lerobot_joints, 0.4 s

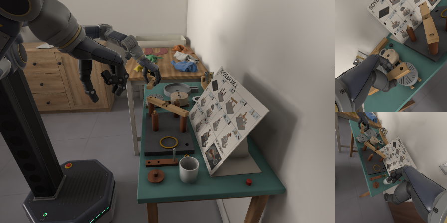R joints 76 88 -47 72 101 -103 -40, 442 -448 1100, 0 0 -100, 75 66 0, 40, tips 15 19 125, 24 74 126, 6 75 126, -10 40 66, -21 39 59. L joints 49 82 -96 99 56 -57 44, 541 155 871, 0 1 -100, -96 27 0, 23, tips 15 -28 124, 24 -66 125, 7 -66 125, -10 -41 57, -21 -40 52. Torso joints 517. Base. Camera 558 -886 1301, 6 86 -51, 100 -7 -1
{"right_j1.pos": 76.3, "right_j2.pos": 87.8, "right_j3.pos": -46.9, "right_j4.pos": 72.0, "right_j5.pos": 100.8, "right_j6.pos": -103.3, "right_j7.pos": -39.6, "right_grip.pos": 42, "right_thumb_x.pos": 15.2, "right_thumb_y.pos": 19.1, "right_thumb_z.pos": 124.7, "right_index_x.pos": 24.2, "right_index_y.pos": 74.5, "right_index_z.pos": 125.7, "right_middle_x.pos": 6.3, "right_middle_y.pos": 74.5, "right_middle_z.pos": 125.7, "right_ring_x.pos": -9.6, "right_ring_y.pos": 39.8, "right_ring_z.pos": 65.7, "right_little_x.pos": -21.4, "right_little_y.pos": 38.6, "right_little_z.pos": 59.2, "left_j1.pos": 48.5, "left_j2.pos": 82.2, "left_j3.pos": -95.7, "left_j4.pos": 99.4, "left_j5.pos": 55.9, "left_j6.pos": -57.1, "left_j7.pos": 44.5, "left_grip.pos": 24, "left_thumb_x.pos": 15.0, "left_thumb_y.pos": -27.8, "left_thumb_z.pos": 124.0, "left_index_x.pos": 23.8, "left_index_y.pos": -65.6, "left_index_z.pos": 125.2, "left_middle_x.pos": 6.8, "left_middle_y.pos": -66.1, "left_middle_z.pos": 124.7, "left_ring_x.pos": -9.7, "left_ring_y.pos": -40.8, "left_ring_z.pos": 57.3, "left_little_x.pos": -21.3, "left_little_y.pos": -40.1, "left_little_z.pos": 51.8, "t1.pos": 517.1, "forward.pos": 0.0, "left.pos": 0.0, "turn_left.pos": 0.0}

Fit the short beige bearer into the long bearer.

{"right_j1.pos": 76.3, "right_j2.pos": 87.7, "right_j3.pos": -46.8, "right_j4.pos": 72.1, "right_j5.pos": 100.8, "right_j6.pos": -103.3, "right_j7.pos": -39.7, "right_grip.pos": 42, "right_thumb_x.pos": 15.3, "right_thumb_y.pos": 19.4, "right_thumb_z.pos": 124.3, "right_index_x.pos": 24.2, "right_index_y.pos": 74.5, "right_index_z.pos": 125.8, "right_middle_x.pos": 6.2, "right_middle_y.pos": 74.1, "right_middle_z.pos": 125.2, "right_ring_x.pos": -9.8, "right_ring_y.pos": 40.2, "right_ring_z.pos": 65.0, "right_little_x.pos": -21.2, "right_little_y.pos": 38.5, "right_little_z.pos": 59.0, "left_j1.pos": 31.1, "left_j2.pos": 86.4, "left_j3.pos": -90.3, "left_j4.pos": 90.7, "left_j5.pos": 64.2, "left_j6.pos": -58.8, "left_j7.pos": 38.4, "left_grip.pos": 9, "left_thumb_x.pos": 16.8, "left_thumb_y.pos": -44.4, "left_thumb_z.pos": 119.3, "left_index_x.pos": 22.7, "left_index_y.pos": -57.6, "left_index_z.pos": 123.1, "left_middle_x.pos": 6.3, "left_middle_y.pos": -58.7, "left_middle_z.pos": 122.0, "left_ring_x.pos": -9.7, "left_ring_y.pos": -41.4, "left_ring_z.pos": 56.6, "left_little_x.pos": -21.3, "left_little_y.pos": -41.1, "left_little_z.pos": 50.7, "t1.pos": 517.4, "forward.pos": 0.1, "left.pos": 0.1, "turn_left.pos": 0.0}
